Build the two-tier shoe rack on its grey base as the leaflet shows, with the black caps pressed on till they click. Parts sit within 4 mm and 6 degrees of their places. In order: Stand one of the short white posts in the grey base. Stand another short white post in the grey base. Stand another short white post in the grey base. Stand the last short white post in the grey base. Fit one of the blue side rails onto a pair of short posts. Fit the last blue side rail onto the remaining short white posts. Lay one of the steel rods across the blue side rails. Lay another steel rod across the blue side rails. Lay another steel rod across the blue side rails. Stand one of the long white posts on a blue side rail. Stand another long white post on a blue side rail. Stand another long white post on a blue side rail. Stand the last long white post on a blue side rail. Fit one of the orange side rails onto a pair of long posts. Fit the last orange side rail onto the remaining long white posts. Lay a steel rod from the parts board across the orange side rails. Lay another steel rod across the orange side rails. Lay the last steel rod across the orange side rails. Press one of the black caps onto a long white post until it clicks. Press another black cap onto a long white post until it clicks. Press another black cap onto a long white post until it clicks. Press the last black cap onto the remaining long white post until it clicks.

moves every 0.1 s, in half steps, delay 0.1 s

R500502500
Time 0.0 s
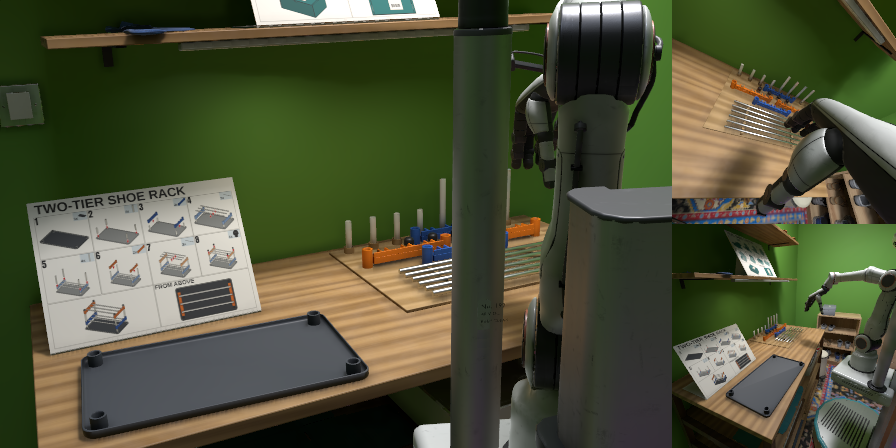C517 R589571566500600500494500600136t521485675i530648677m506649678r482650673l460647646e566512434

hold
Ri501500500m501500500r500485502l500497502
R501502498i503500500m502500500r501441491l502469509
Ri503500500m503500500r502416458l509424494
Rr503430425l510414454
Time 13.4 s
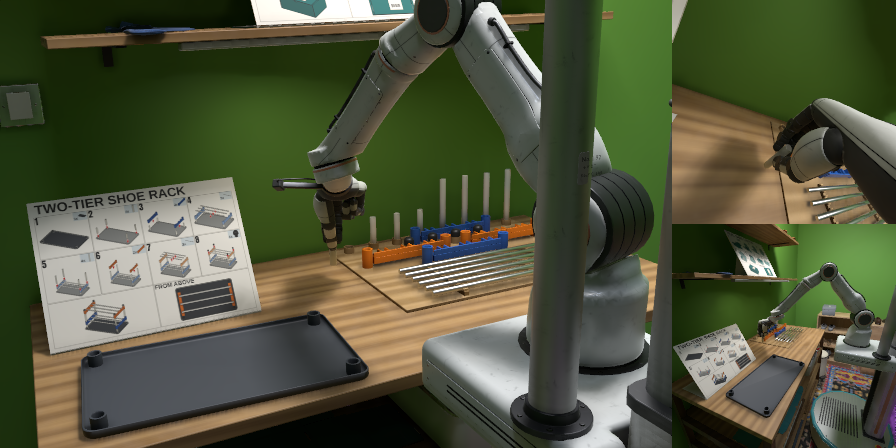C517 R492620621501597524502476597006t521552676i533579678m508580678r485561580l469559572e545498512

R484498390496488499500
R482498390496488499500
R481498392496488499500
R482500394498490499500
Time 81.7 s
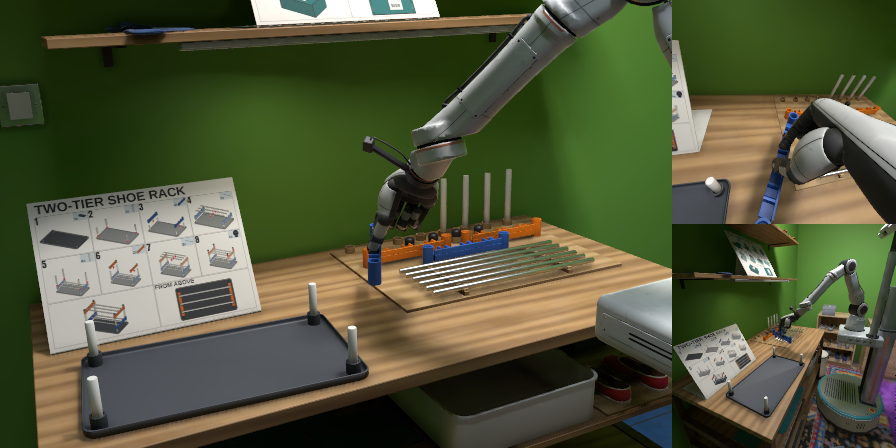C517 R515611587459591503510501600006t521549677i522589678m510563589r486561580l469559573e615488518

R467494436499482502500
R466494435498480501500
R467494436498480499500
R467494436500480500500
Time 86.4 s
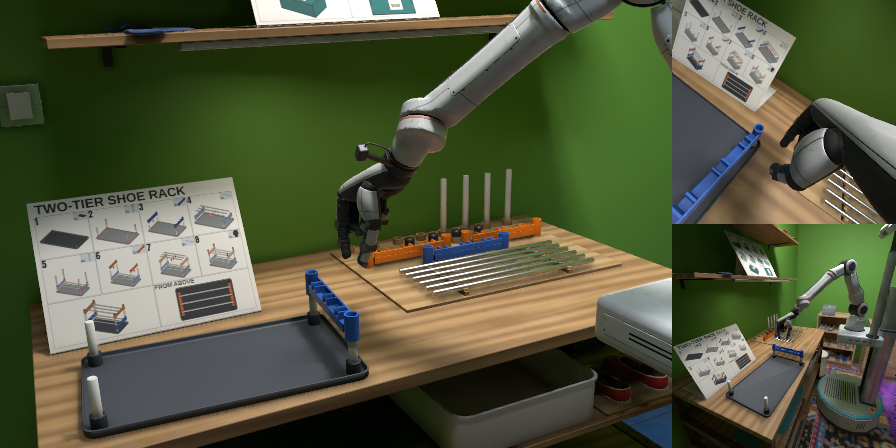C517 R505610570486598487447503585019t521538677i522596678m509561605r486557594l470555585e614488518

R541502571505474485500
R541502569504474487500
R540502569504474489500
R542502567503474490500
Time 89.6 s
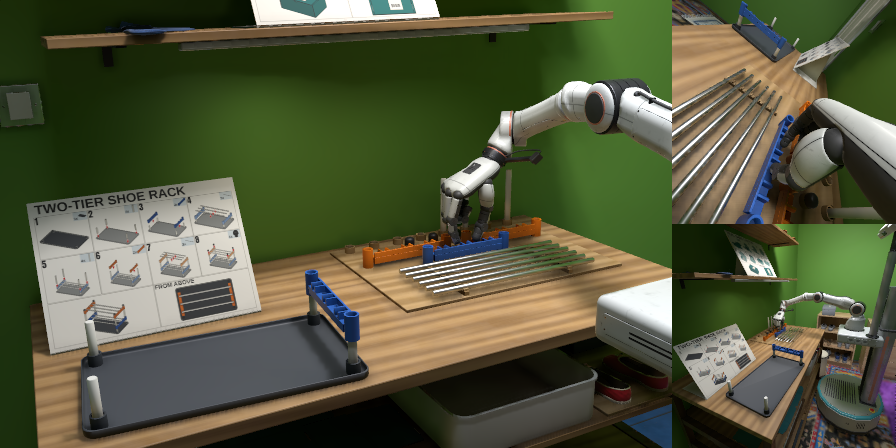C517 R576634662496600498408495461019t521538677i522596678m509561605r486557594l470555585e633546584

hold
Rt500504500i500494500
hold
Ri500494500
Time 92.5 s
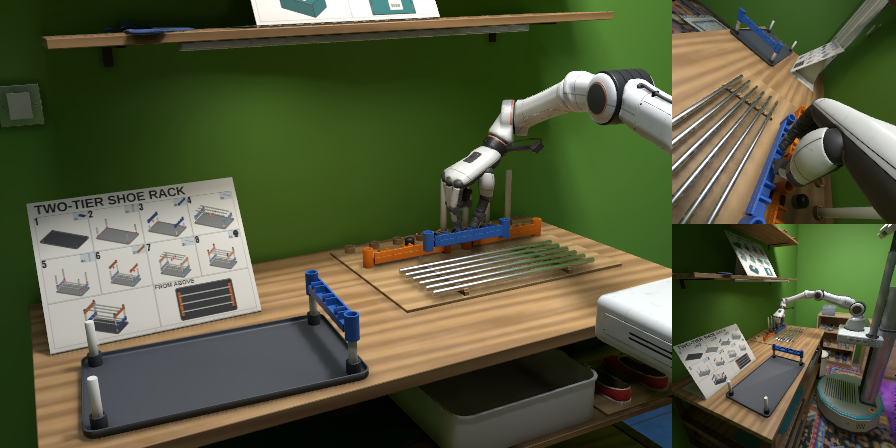C517 R576627662495600498408495462007t521547676i522587678m510564590r486560580l469559572e633542583

R501480496
hold
hold
hold
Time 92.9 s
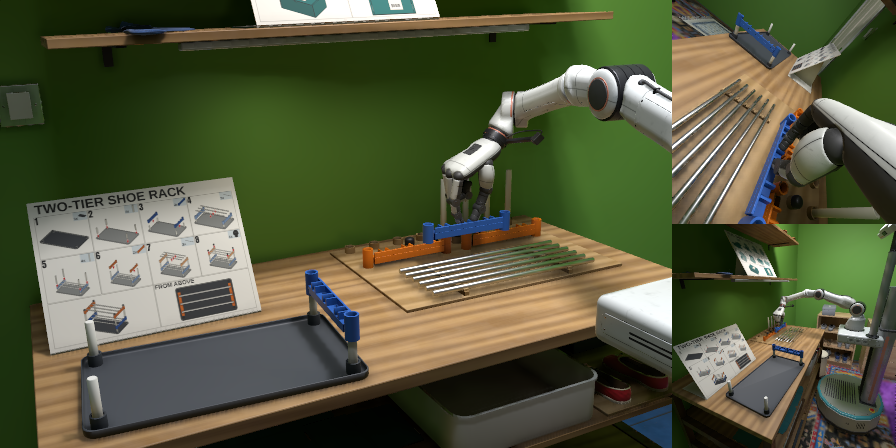C517 R576622662495600498408495462007t521547676i522587678m510564589r486560580l469559572e633540582

hold
B500502500
B500510500
R501500498 B500520500
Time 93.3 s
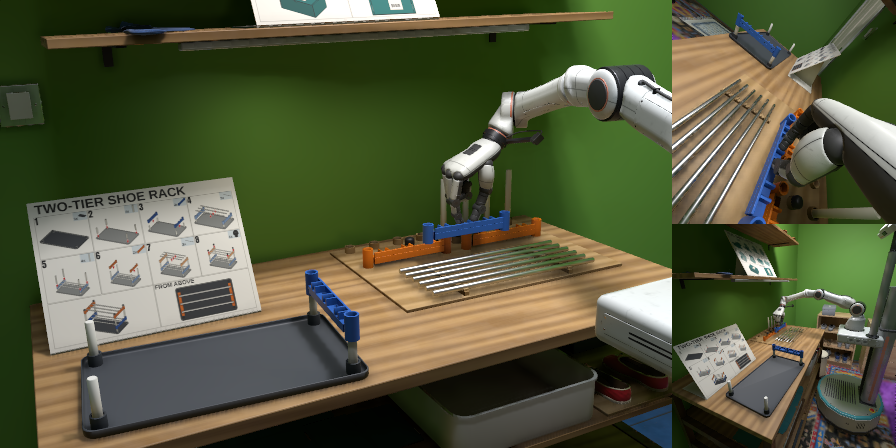C517 R575622661495600498408495462007t521547676i522587678m510564589r486560580l469559572e633540582

B500531500
B499541500
B499549500
B499556500
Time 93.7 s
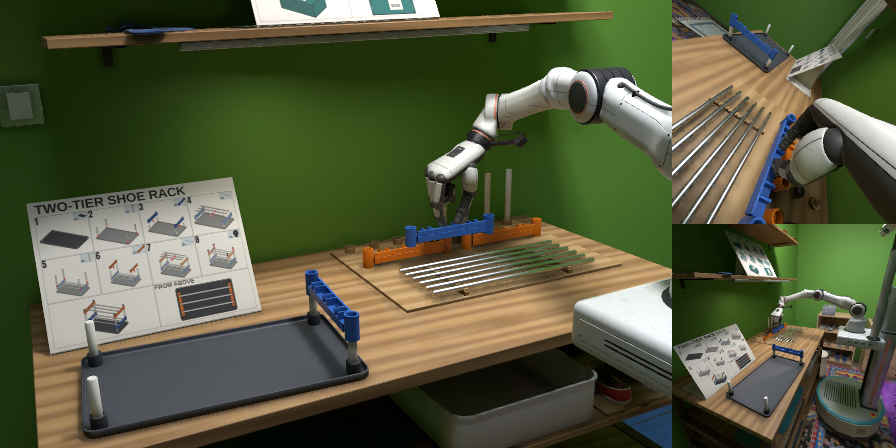C517 R562622655495600498408495462007t521547676i522587678m510564589r486560580l469559572e622540577

B500561500
B500565500
B499567500
B499567500
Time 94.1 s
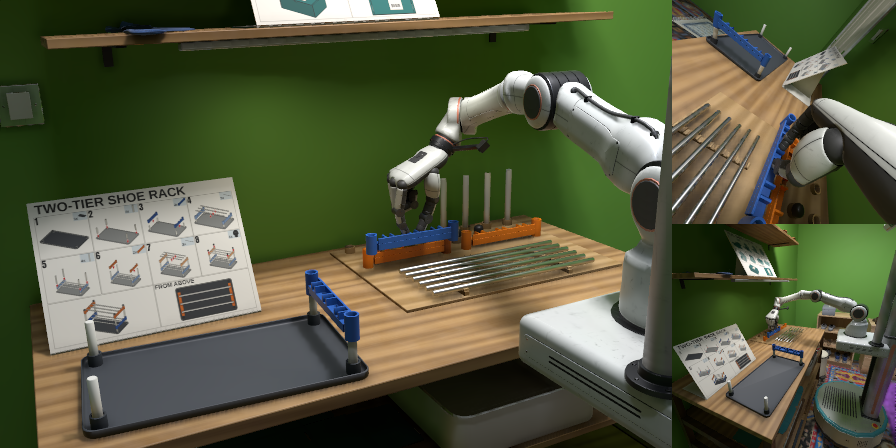C517 R537622644495600498408495462007t521547676i522587678m510564589r486560580l469559572e598540566

B499566500
B499564500
B500558499
B500551500
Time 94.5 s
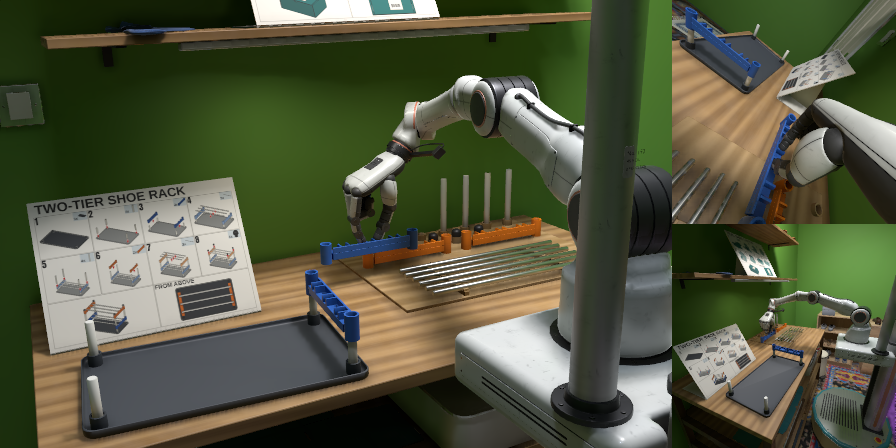C517 R515622633496600498408495462007t521547676i522587678m510564589r486560580l469559572e572540554

B499544500
B499535500
B500525500
B500515500
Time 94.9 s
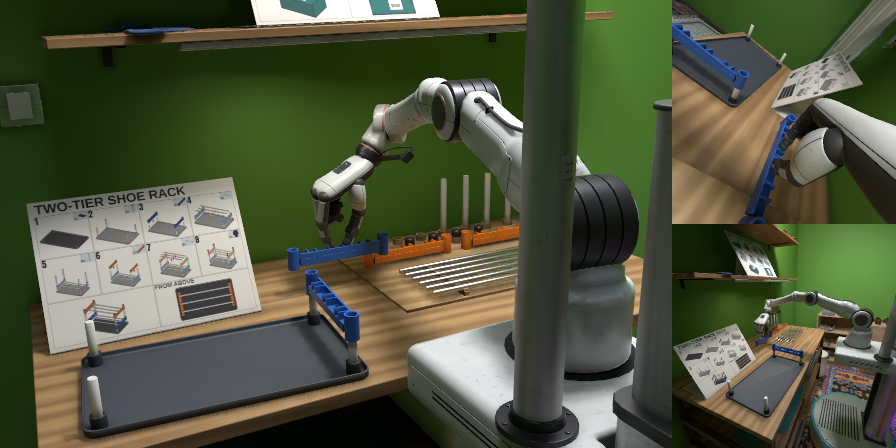C517 R495622624496600498408495462007t521547676i522587678m510564589r486560580l469559572e554540545

hold
hold
hold
hold
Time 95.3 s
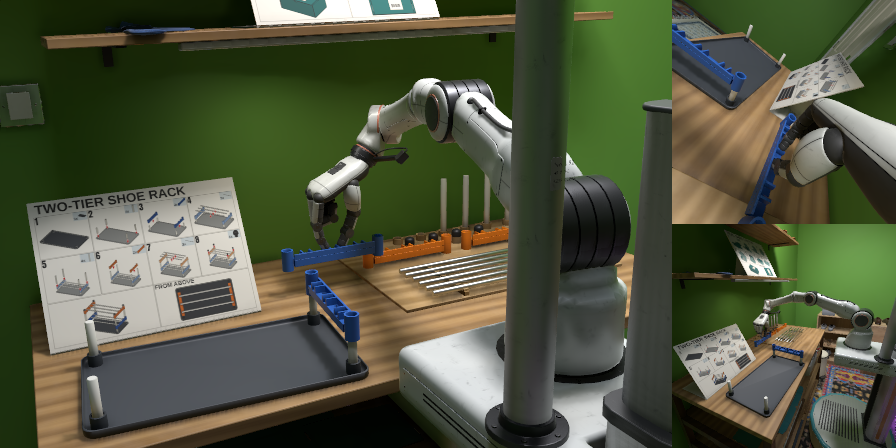C517 R494622623496600498408495462007t521547676i522586678m510564589r486560580l469559572e551540544

hold
R499474491500502500500
R495450484500504500500
R485444466500510500500
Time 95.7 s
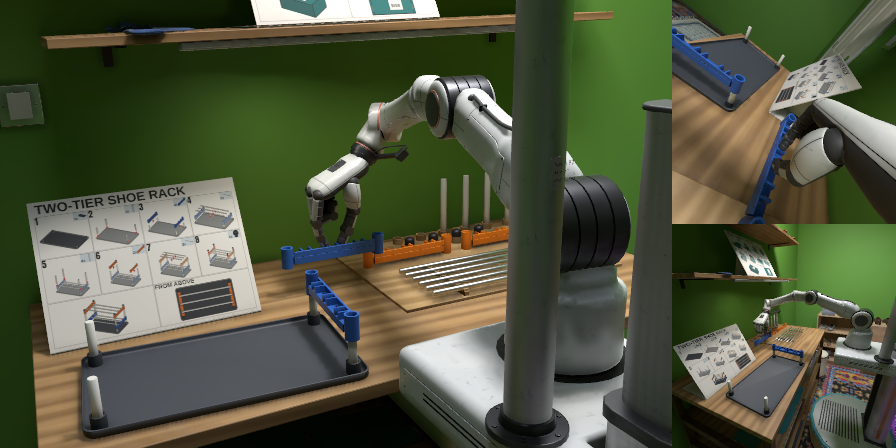C517 R493619623495600498407495463007t521547676i522587678m510564589r486560580l469559572e551538543

R477460447500514500500
R469472436500516500500
R467480431500518500500
R467486429500520500500
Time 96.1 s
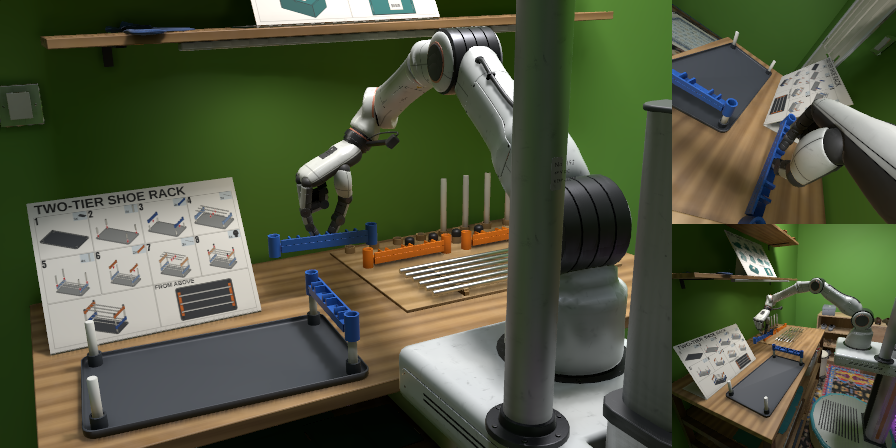C517 R488610611495600499404495473007t521547676i522587678m510564589r486560580l469559572e551519534

R468484427500520500500
R467484429499520502500
R465486431499520502500
R464486433500520500500
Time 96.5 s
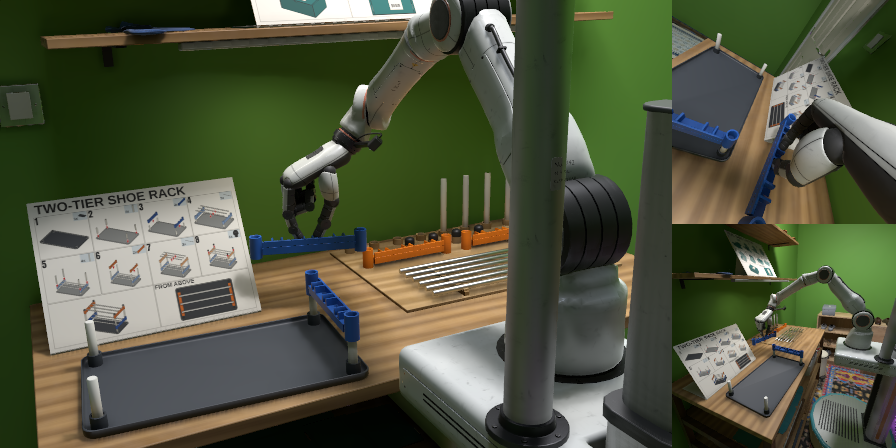C517 R480607596495600499401495489007t521547676i522586678m510564589r486560580l469559572e550502520

R465486431500520500500
R463486430499520502500
R462488432499520502500
R462488432500520500500
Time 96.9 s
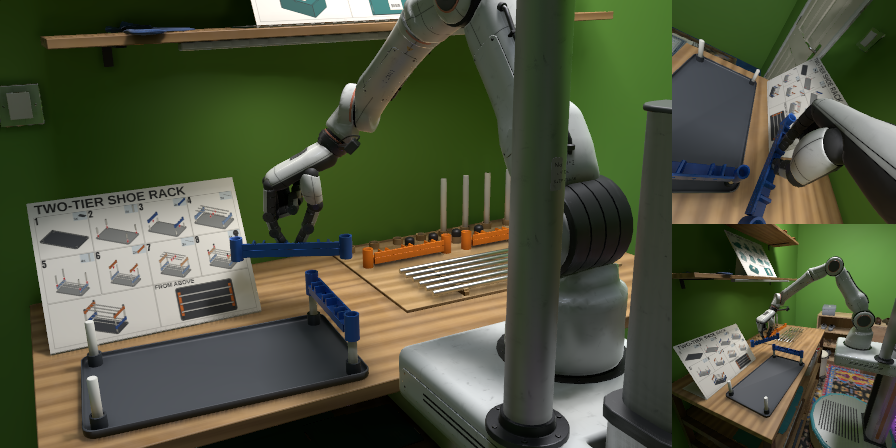C517 R472604581495600500400495504007t521547676i522586678m510564589r486560580l469559572e550492507

R460488431500520500500
R460488433499520502500
R459488435499520502500
R459490435500522500500
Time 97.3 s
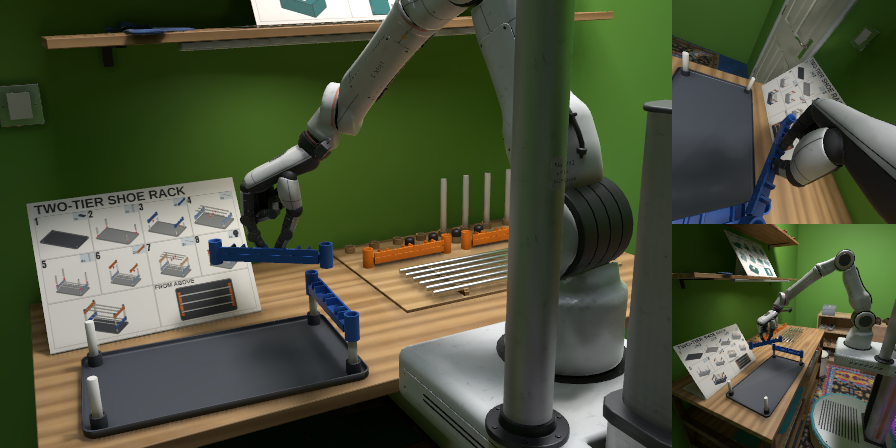C517 R465602569495600501402495518007t521547676i522586678m510564589r486560580l469559572e550486494

R457490435500522500500
R455492434500522500500
R457494436500522500500t500514496r499501499
R461496444500520500500
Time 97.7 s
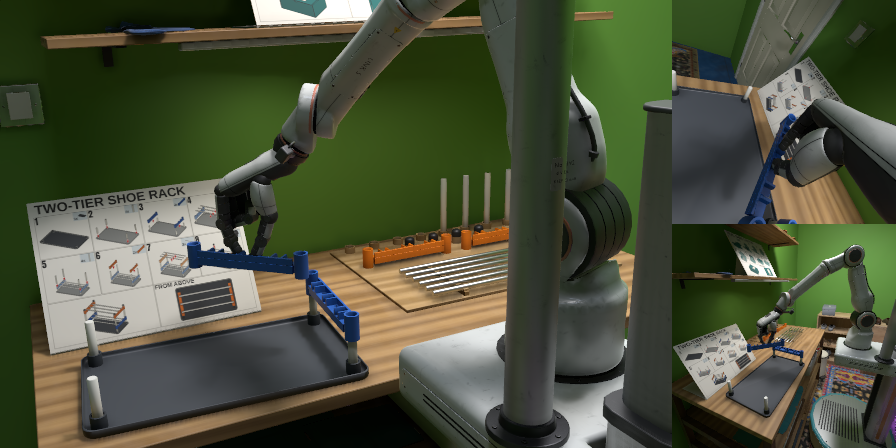C517 R454600553496600501407495537007t521547676i522586678m510564589r486560580l469559572e551482484

R465496456499516502500
R469496459499516502500
R471498464500514500500
R474498469500514500500
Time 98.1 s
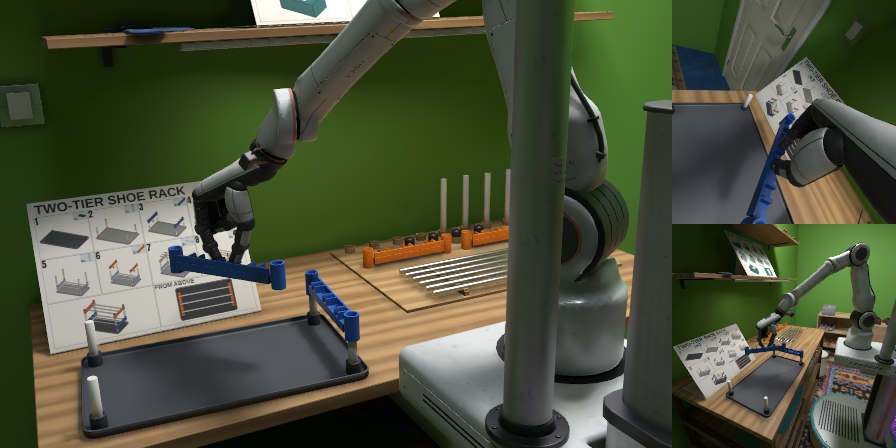C517 R446599543495600502412495548007t521547676i522586678m510564589r485561580l469559572e550481479

R475500471500514500500
R475500471499512502500
R471500472499514502500
R471500472500514500500
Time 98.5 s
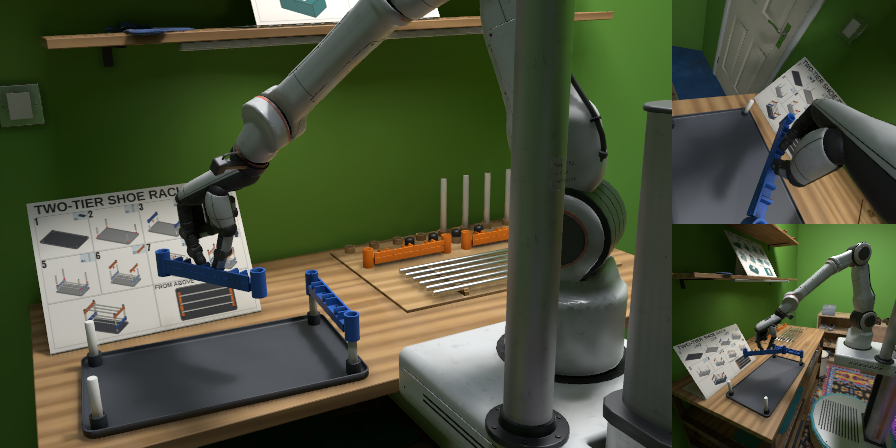C517 R440599537495600503417495556007t520547676i522586678m510564589r485561580l469559572e548481476

R469500472500514500500
R463502470500518500500
R450506464500522500500
R439508460502526501500t502514496
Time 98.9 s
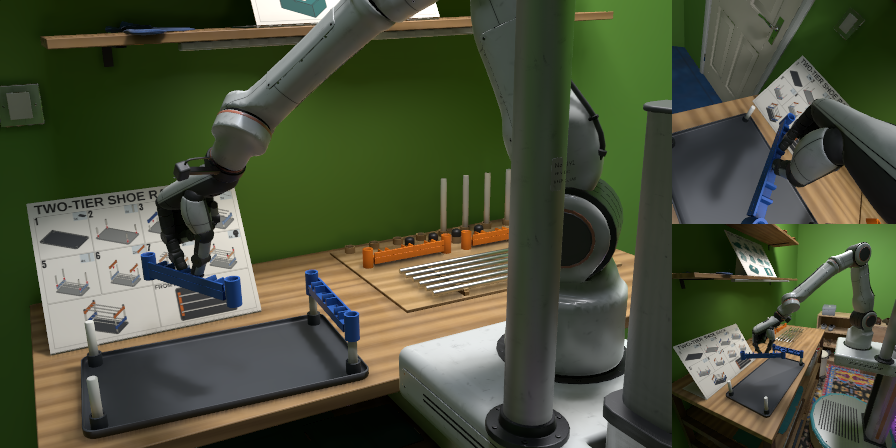C517 R432599530496600503425495566007t520547676i522586678m510564589r485561580l469559572e544482475

R433510460501526502500
R432510462501526502500
R435512465500526500500
R433512465500526500500
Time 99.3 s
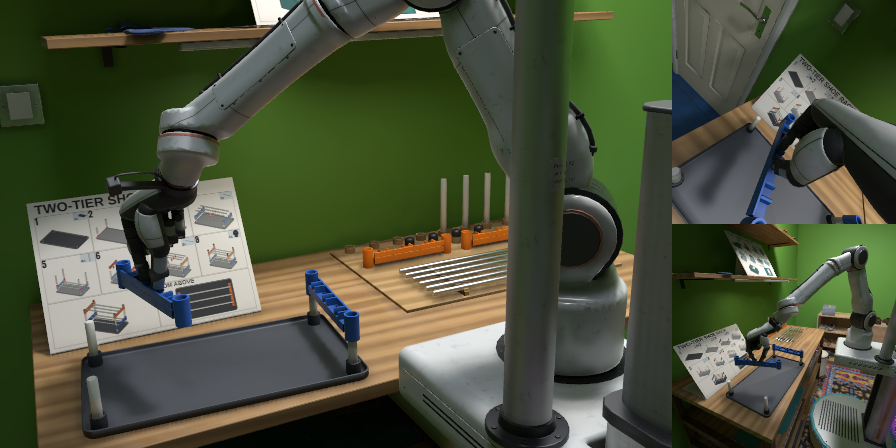C517 R417602522496600504439495579007t521547676i522586678m510564589r485561580l469559572e532487473

R434514463499526502500
R434516463499526502500
R435518465500524500500
R442524470502520501500
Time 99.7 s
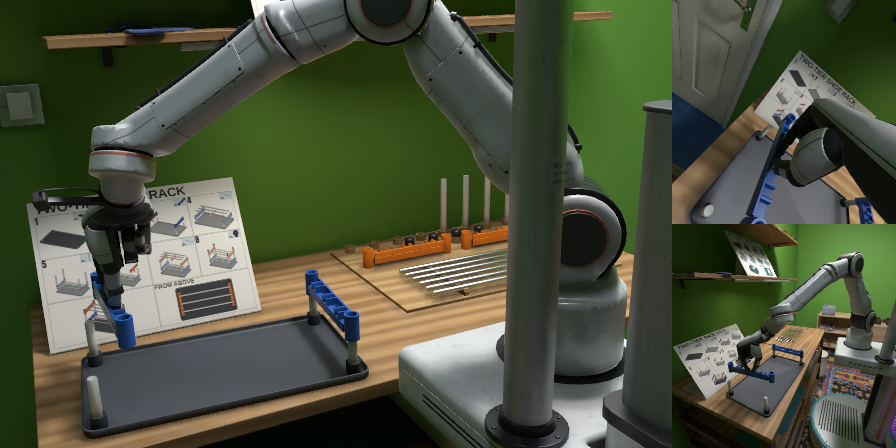C517 R404604515497600504454495589007t521547676i522586678m510564589r485561580l469559572e517496471

R462536480502514501500
R483536488499508502500
R495520496
hold
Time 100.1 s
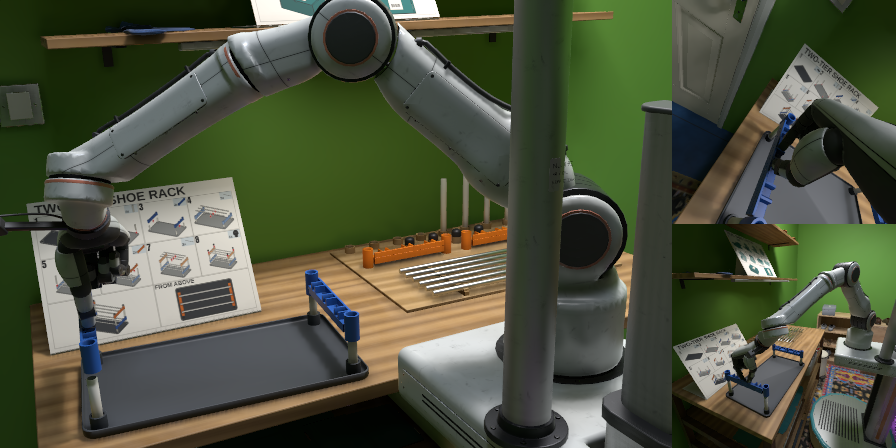C517 R395611510498600504465495594007t521547676i522586678m510564589r485561580l469559572e506506469

hold
hold
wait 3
R504498499
hold
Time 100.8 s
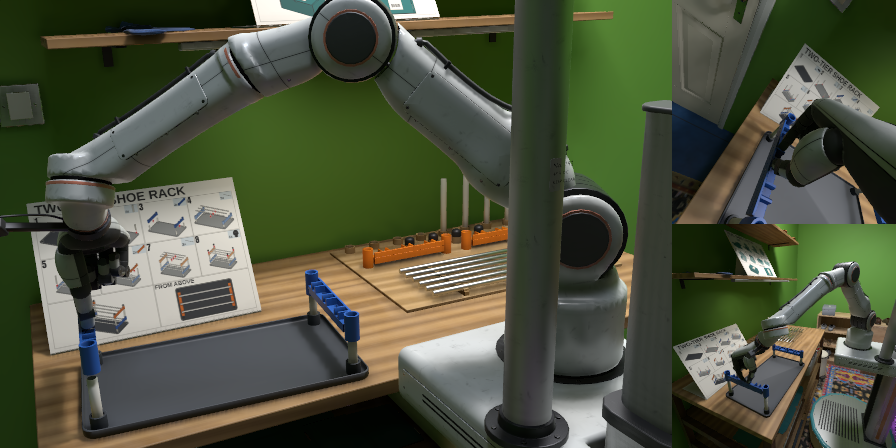C517 R394612510497600504465495594007t521547676i522586678m510564589r485561580l469559572e506506469

hold
hold
R502504501500502500500
R499512502500504500500
R499526502500504500500
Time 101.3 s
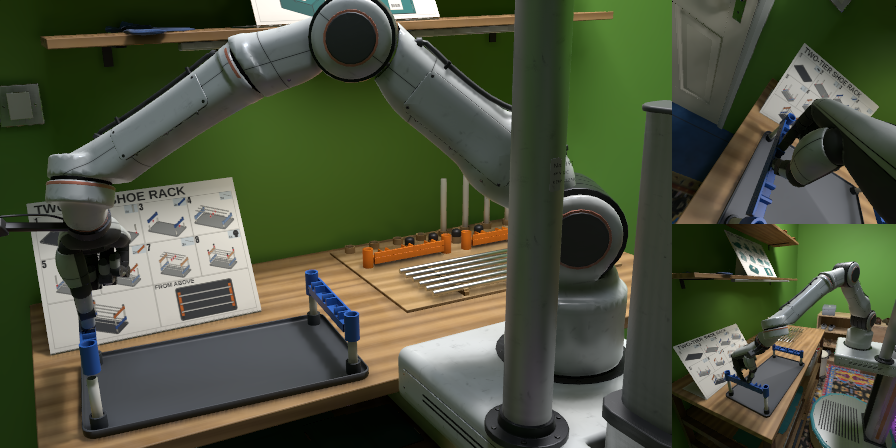C517 R395612510497600504466495594007t521547676i522586678m510564589r485561580l469559572e506506469

R502536501
R504536499
R502526499
hold
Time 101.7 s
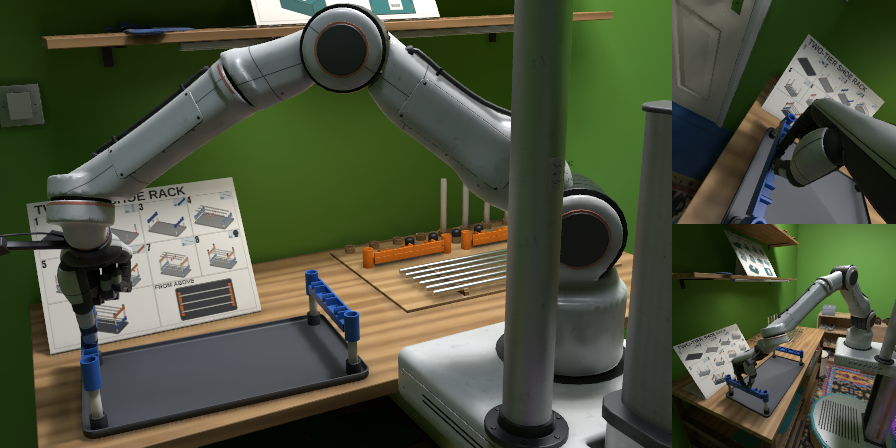C517 R394618511498600504467495594007t521547676i522586678m510564589r485561580l469559572e504509469

R502504501
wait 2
Rt502510498i502489497
Rt501503499i501496499
Rt500499500i500501500
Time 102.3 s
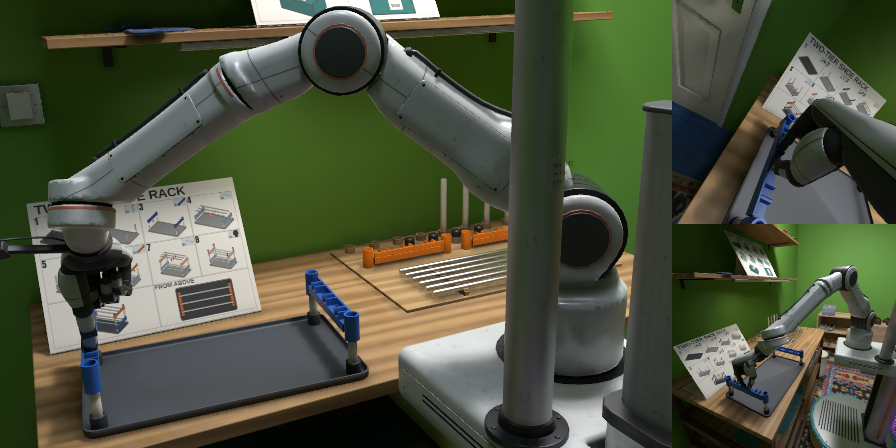C517 R394620511497600504467495594008t521546676i522586678m510564589r485561580l469559572e503509469

Rt500499500
R502502499t500499500i499502500
Rt500498500i499502500
Rt500496500i500504500
Rt500496500i500503500
Rt500496500
Rt500496500r501500500l499500500
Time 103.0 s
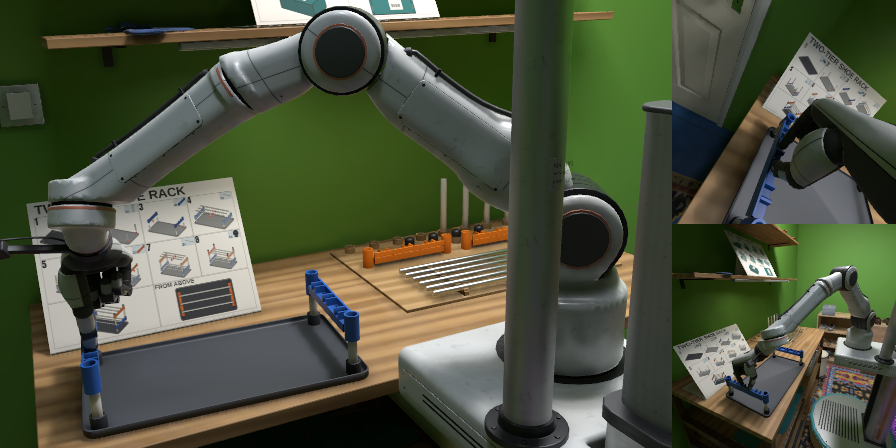C517 R394620511497600504467495594013t521543676i522592678m510564589r485561580l469559572e503509469

R502498499
R502482499
R502462499m500499502r500499502l501500502
R502442501t500501501m500501505r499498506l502498504
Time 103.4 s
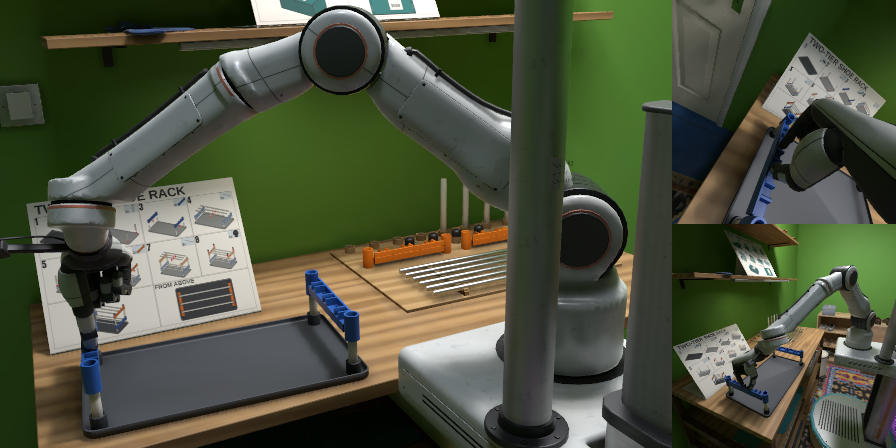C517 R394620511498600504467495594017t521540676i522592678m510564589r486561580l467559572e503509469

R502434499m499498509r499498505l502497508
R502442499m499499505r500498509l501499504
R502460499m499498509l501497505
R504482501m500500508r500499507l501498504
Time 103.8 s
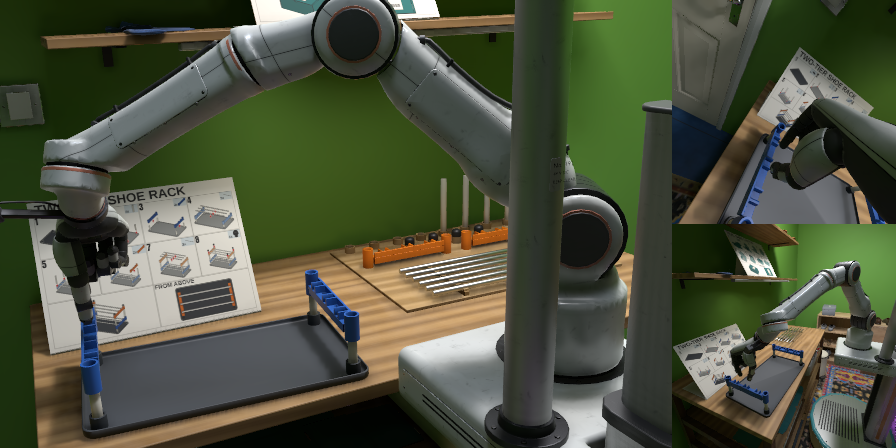C517 R394606511497600504467495594016t521540677i522593678m509562597r486558586l469557579e507504468

R502494501m500500507r500500503
Rr500500502l501500502
Rr500500501l500501502
Ri499500500m500500501
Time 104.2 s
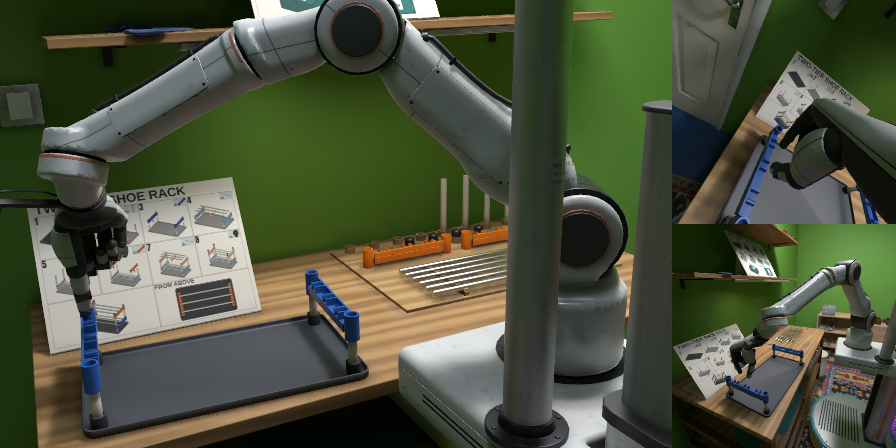C517 R394603511497600504467495594015t521541677i522593678m509562605r486557593l470555583e508504468

Rt500494501i500508502m500500507
Rt500477503i502526504m499502528
Rt501462502i506538502m497531559
Rt501453498i511540498m496571563
Rt500466495i509530495m501572539
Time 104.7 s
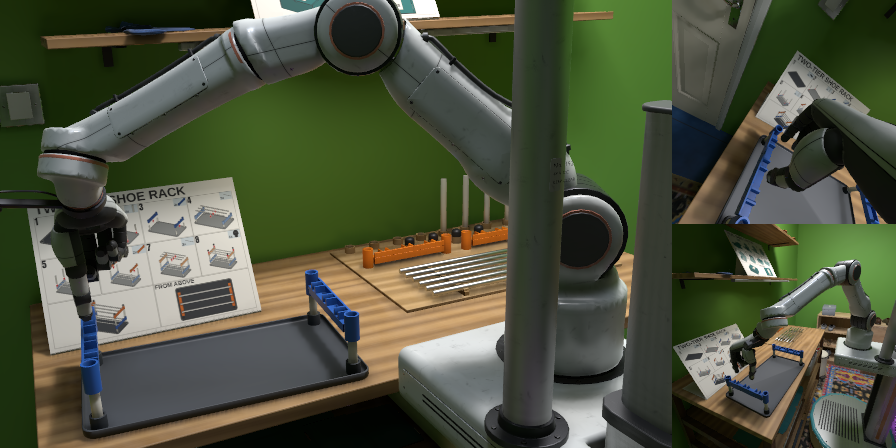C517 R394603511497600504467495594052t521519680i524619682m507566638r486557594l469555584e508504468

Rt500481496i506516496m503548511
Rm503526500
hold
hold
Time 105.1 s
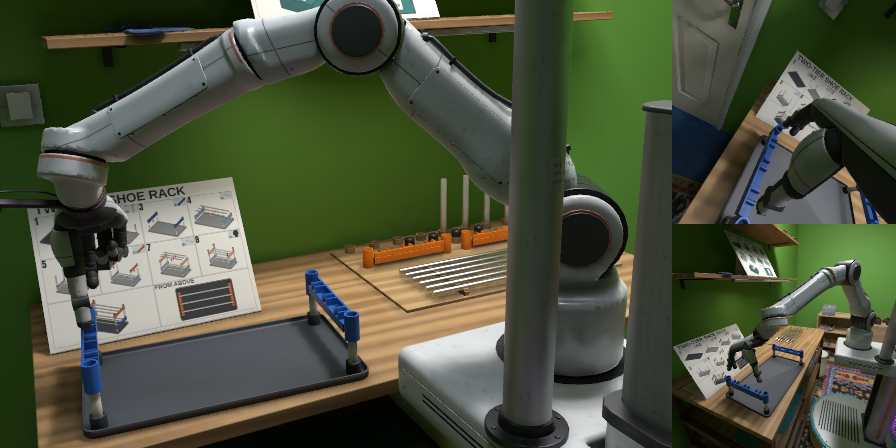C517 R394603511497600504467495594136t521484675i533648677m508641678r486557594l469555584e508504468

hold
R526500518496498499500t500507501i500499500m500498500
R550498541492496498500t500512501i500493501m500492500
R574496560490494497500t500516501i500488501m500488500
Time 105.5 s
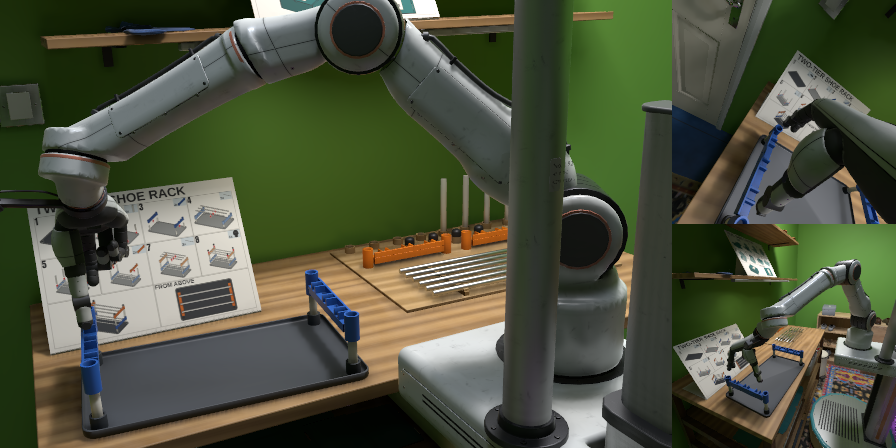C517 R396604512498600503467496594136t522486676i534648677m509649678r486557594l469555584e509503469

R584498566489494496500t500513500i500487500m500488500
R591500570487494496500t499513500i500489500m500488500
R593500571489494496500t499514500i500489500m500488500
R594500569489496496500t500516500i500488500m500488500
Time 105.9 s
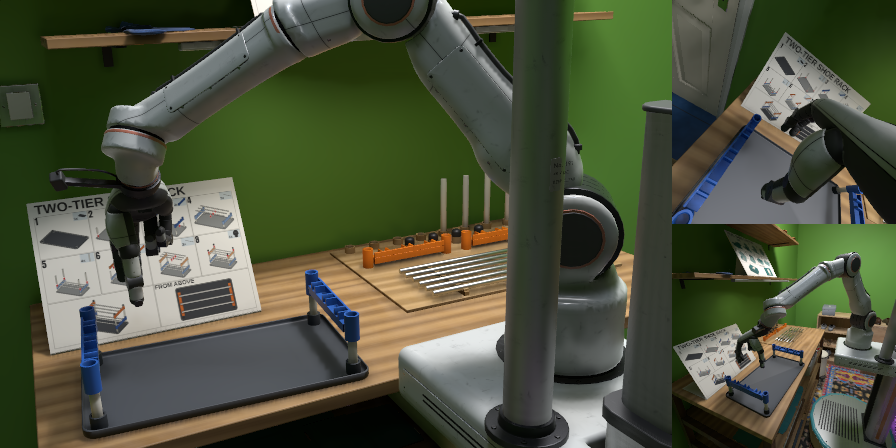C517 R410603524500600496463504593110t522503676i533634678m509636678r486557594l469555584e521494476

R595502567490496497500t500514500i500489500m500488500
R595502565492494500500t500510500i500489500m500488500
R596504561492494500500t500509500i500488500m500488500
R598504562492496500500t500508500i500488500m500488500
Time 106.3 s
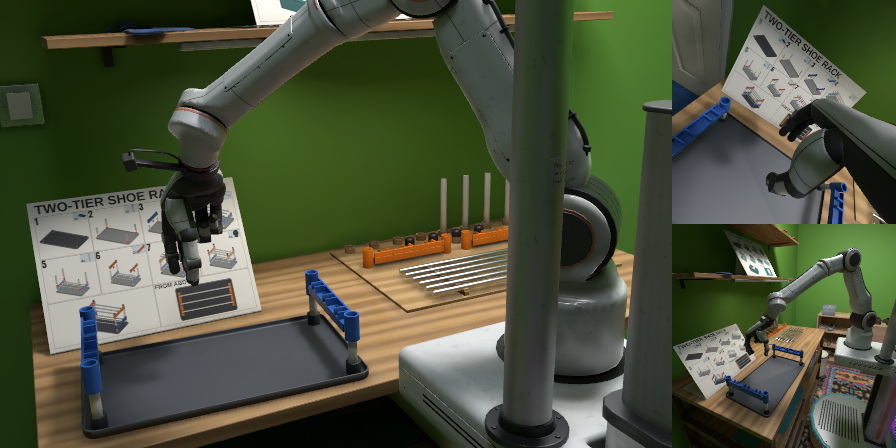C517 R430603538502599488459512591078t521521676i533619678m509620678r486557594l469555584e533488481

R597506559494498498500t500508500i500488500m500488500
R598508557496498499500t500508500i500488500m500488500
R600508556496496501500t500508500i500487500m500488500
R602508556t500509500i500487500m500488500
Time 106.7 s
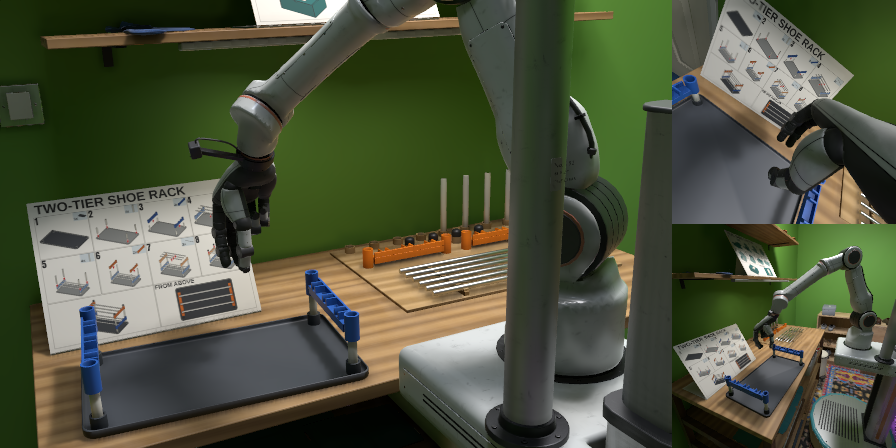C517 R453604553503598482456517588049t521532677i533602678m508602678r486557594l469555584e542485484

R601510554499498502500t500509500i500487500m500488500
R602512550t500510500i500494500m500495500
R602510550500498500500t500503500i500496500m500495500
R604510549502498501500t500503500
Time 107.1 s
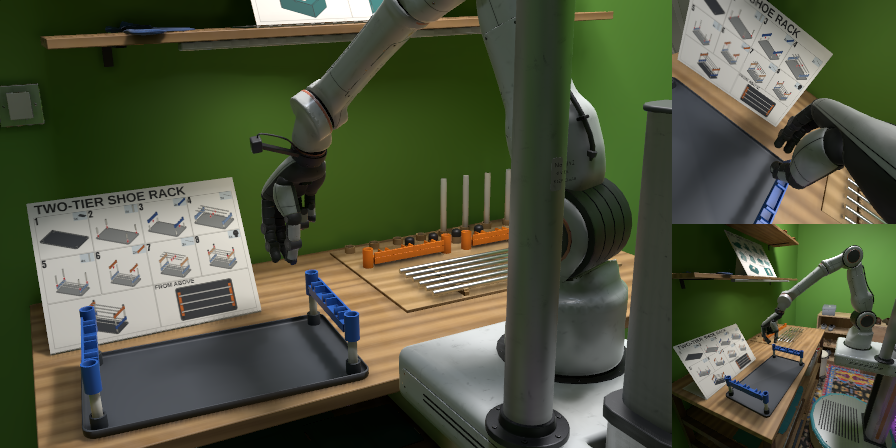C517 R475606565501598480454518587023t521543677i533587678m508588678r486557594l469555584e551483486

R605512547i500498500m500499500
R603514546504500501500t501507499i500496499m500498499r500500498l501500499
R601514546t500501500i500499500m501500500r500500501l501500500
R604514544504500499500t500505499i500498499m500497499r500500499l501500499
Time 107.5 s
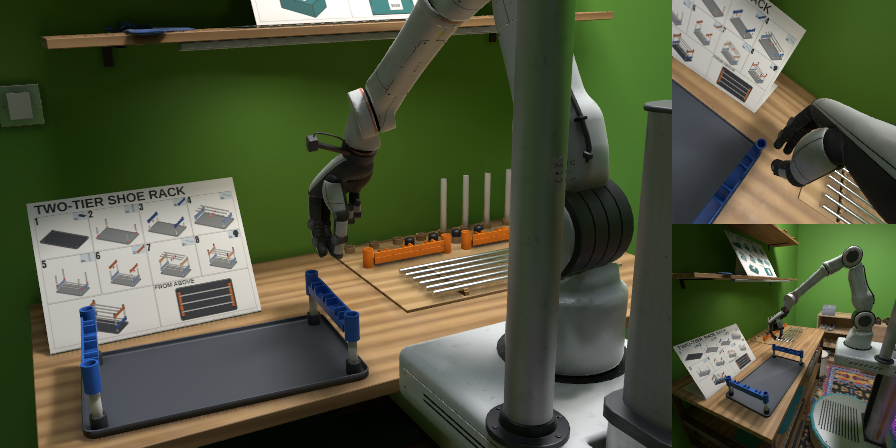C517 R494608575500598481453517587019t521545677i533585678m508586678r486557594l469555584e557482488

R606516543506502500500t499499500i500502500m500500501r500500501l500500501
R605516541506502500500
R605516539506502500500
R605516539508502500500
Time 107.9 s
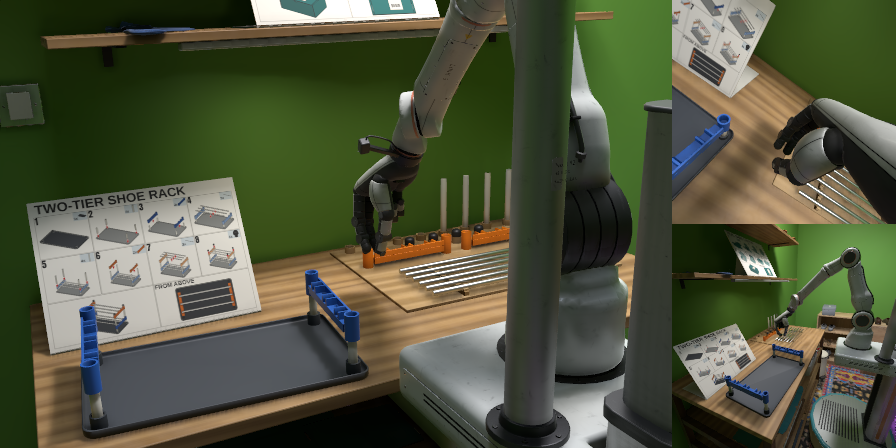C517 R516611585498599484454514588014t521549676i534584678m509585678r486557593l470555584e563482491

R605516539509502499500
R606518537509502499500
R605520534510502501500
R605520534512502502500
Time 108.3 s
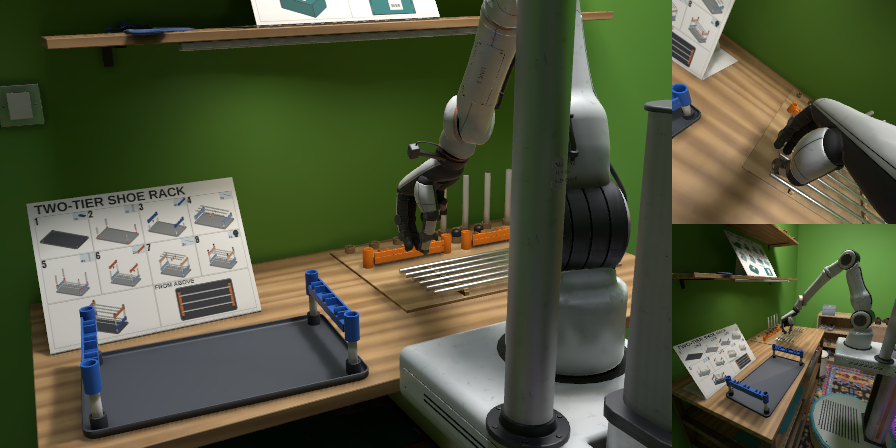C517 R539614595498599489455509589016t521548676i534585678m509586678r486557594l470555585e569484496

R607520533513502500500
R607520533513504500500
R606522530515504500500
R608526531515504500500
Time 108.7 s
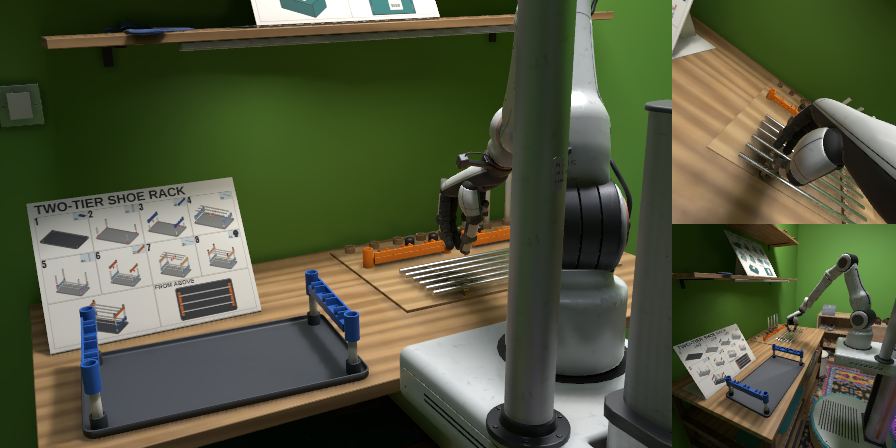C517 R564619604495600498457500591016t521548676i534585678m509586678r486557594l470555585e577486502

R604528528516504501500
R601532525516504501500
R592534522517504499500
R566540516513504500500
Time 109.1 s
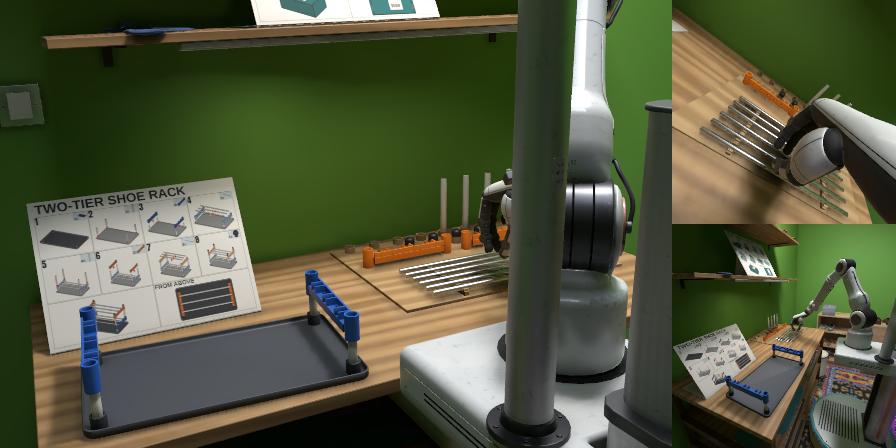C517 R584624610494600507460491591016t521548676i534585678m509586678r486557594l470555585e587492508

R537540509509502499500
R514526502
hold
hold
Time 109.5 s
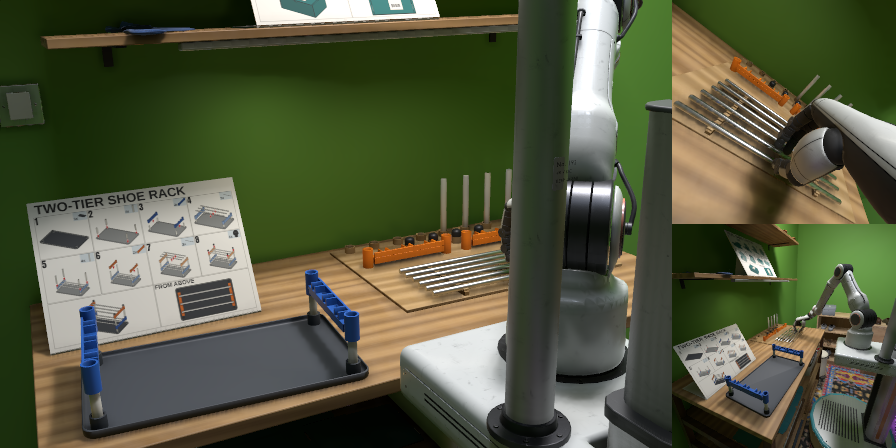C517 R597632614493599515461484591016t521548676i534585678m509586678r486557594l470555585e593497514

hold
hold
hold
R497502497
R495502496
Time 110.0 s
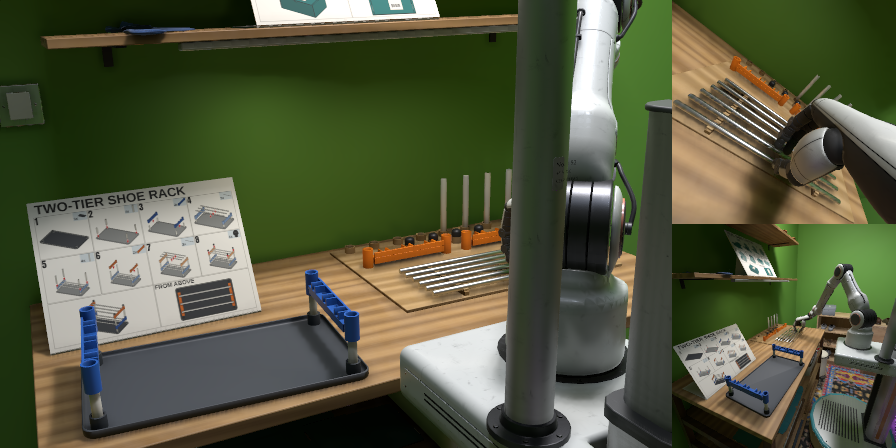C517 R597632614494599515461484591016t521548676i534585678m509586678r486557594l470555585e593497514

hold
hold
hold
R498520499
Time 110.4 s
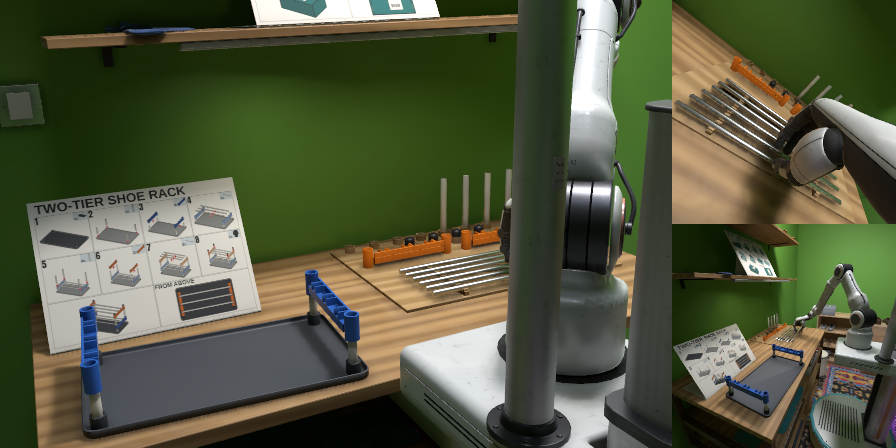C517 R596632614494599515461484591016t521548676i534585678m509586678r486557594l470555585e593497514

R498540499
R498548499
R498540499t500502500i500497500m500496499
R499526498t500504500i500495500m500494499
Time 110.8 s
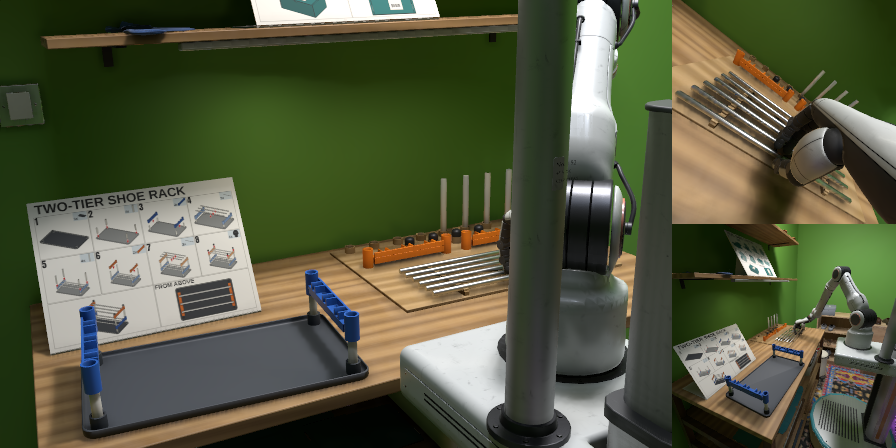C517 R596640614494599515461484591016t521548676i534585678m509585678r486557594l470555585e594500517

R501512498i500495500m500499500
R501510496t500504500i500498500m500502501
Rt500499501m500501501
Rt501507498i499495498m500497499r500500498l500500498
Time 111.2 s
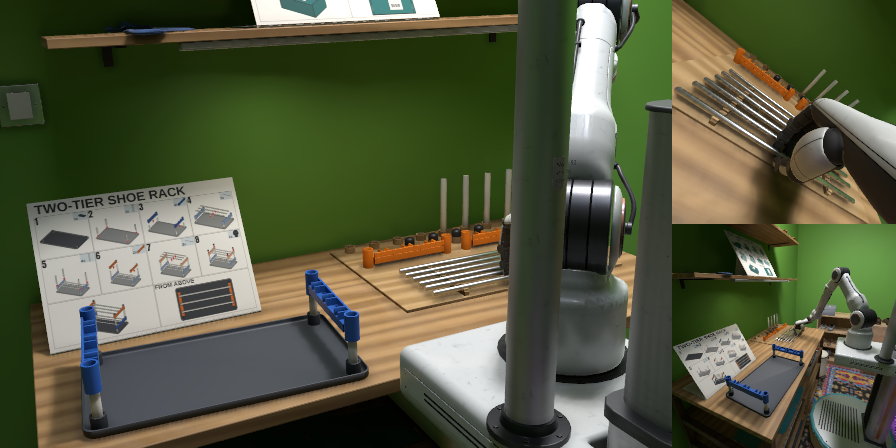C517 R596641615494599516461483591009t521551676i534582679m509581677r486557594l470555585e595502519

Rt502516494i498490496m500492497r500500496l501500496
Rt502523491i497487495m499489495r500500496l501501496
R499506496r500500496l501501496
R499488496t502521492i498488496r500500496l501501496
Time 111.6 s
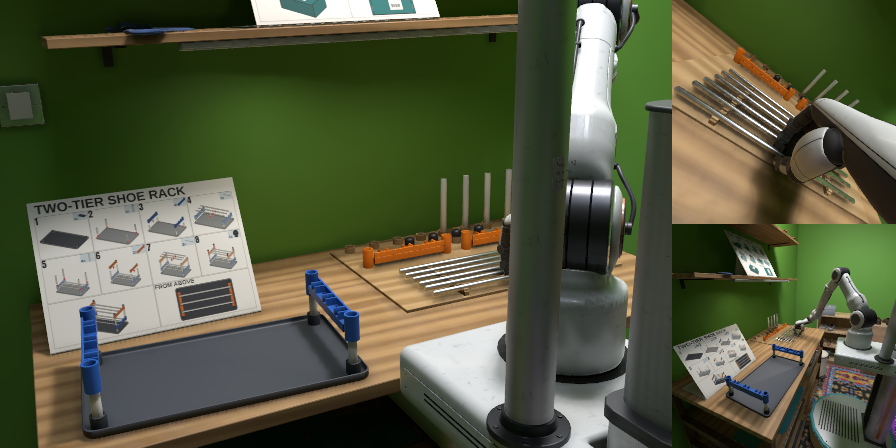C517 R596641615494599516461483591006t521553676i533581678m509581677r486557590l470556581e595502519

R499468496r500500496
R501456496r500501496l500501497
R499460498r500501496l500501497
R499478498
